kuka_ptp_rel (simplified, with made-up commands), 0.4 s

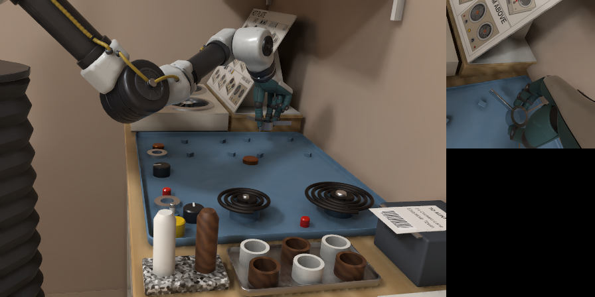R joints 26 32 82 26 -71 5, 555 -463 72, 1 0 -100, 98 -17 1, 29, tips 15 24 124, 24 68 125, 6 68 125, -10 41 57, -21 41 52. Torso joints 423. Base. Camera -498 -858 369, 85 41 -32, 45 -89 6

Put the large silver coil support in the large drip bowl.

PTP_REL {A1 -2.16, A2 -9.06, A3 14.62, A4 -10.16, A5 -11.63, A6 5.19}
GRIP(13.8)
SET_thumb({thumb_x -0.2, thumb_y 4.8, thumb_z -1.1})
SET_index({index_x -0.2, index_y -3.0, index_z -1.0})
SET_middle({middle_x 0.0, middle_y -2.7, middle_z -0.7})
SET_ring({ring_x 0.4, ring_y 1.7, ring_z -0.7})
SET_little({little_x -0.4, little_y 1.2, little_z -1.2})
